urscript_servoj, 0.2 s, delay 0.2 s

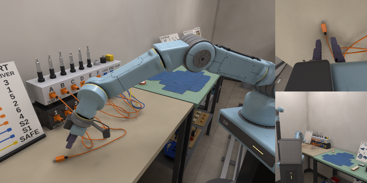R joints -6 66 -8 52 4 39 -20, 845 36 932, 49 4 -87, 8 -100 0, 24. Torso joints 567. Base. Camera 733 525 1325, -20 -89 -41, -98 22 1
servoj([-0.0988, 1.1445, -0.1482, 0.9047, 0.0720, 0.6817, -0.3526])
rq_move(171)
set_torso([0.567])
set_base([0.000, 0.000, 0.0000])

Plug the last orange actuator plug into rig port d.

servoj([-0.0592, 1.2328, -0.0920, 0.7901, 0.0617, 0.7121, -0.4437])
set_base([0.000, 0.000, 0.0003])
